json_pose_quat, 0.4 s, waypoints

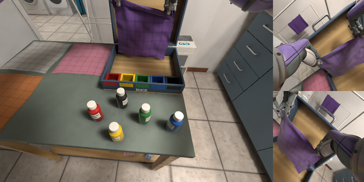R 719 -67 233, 19 6 -98, 94 28 20, 0, tips 15 37 126, 20 52 126, 4 51 126, -13 47 122. L 707 117 259, 20 -2 -98, -97 10 -20, 0, tips 15 -36 125, 21 -51 126, 5 -50 125, -12 -47 121. Base. Head 5 52. Camera 190 7 392, 61 5 -79, 9 -100 0
{"right": {"position": [0.719, -0.067, 0.233], "rotation": [0.060, 0.596, 0.797, 0.083], "gripper": 0.000, "thumb": [0.015, 0.037, 0.126], "index": [0.020, 0.052, 0.126], "middle": [0.004, 0.051, 0.126], "ring": [-0.013, 0.047, 0.122]}, "left": {"position": [0.707, 0.117, 0.259], "rotation": [0.066, -0.666, 0.739, -0.076], "gripper": 0.000, "thumb": [0.015, -0.036, 0.125], "index": [0.021, -0.051, 0.126], "middle": [0.005, -0.050, 0.125], "ring": [-0.012, -0.047, 0.121]}, "base": [0.000, 0.000, 0.000], "head": [0.088, 0.907]}

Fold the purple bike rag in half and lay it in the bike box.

{"right": {"position": [0.719, -0.068, 0.217], "rotation": [0.063, 0.596, 0.796, 0.084], "thumb": [0.017, 0.060, 0.117], "index": [0.019, 0.037, 0.121], "middle": [0.004, 0.044, 0.123]}, "left": {"position": [0.717, 0.117, 0.244], "rotation": [0.069, -0.667, 0.738, -0.078], "thumb": [0.017, -0.057, 0.117], "index": [0.020, -0.038, 0.121], "middle": [0.005, -0.045, 0.123], "ring": [-0.012, -0.048, 0.121]}, "head": [0.089, 0.907]}
